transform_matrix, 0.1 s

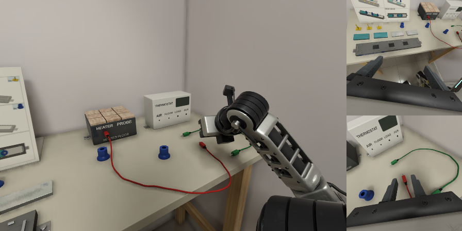R 298 -510 68, 60 -52 -61, -66 -75 0, 36. L 275 192 226, 56 -47 -68, -66 -75 -3, 110. Base. Head -52 20. Camera 98 -73 296, 58 -74 -34, -78 -62 0
right matrix: 0.461 -0.656 0.597 0.298 -0.399 -0.755 -0.521 -0.510 0.793 0.002 -0.610 0.068; gripper: 0.036
left matrix: 0.493 -0.663 0.563 0.275 -0.467 -0.748 -0.472 0.192 0.734 -0.031 -0.678 0.226; gripper: 0.110
base: 0.000 0.000 0.000
head: -0.902 0.346

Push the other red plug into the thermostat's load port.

right matrix: 0.491 -0.595 0.636 0.312 -0.361 -0.804 -0.473 -0.519 0.793 0.002 -0.610 0.051
head: -0.901 0.347
